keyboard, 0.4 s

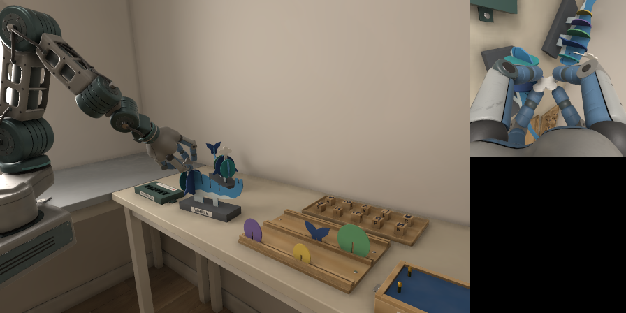R -167 234 922, 46 66 60, 84 -54 -5, 27, tips 0 -24 157, 23 0 157, 0 23 157, -23 0 157. Base. Camera 383, -1 24 97, 100 6 0

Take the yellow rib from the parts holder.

> a8 r16 s10 x1 index -1 0 1 ring 1 0 0
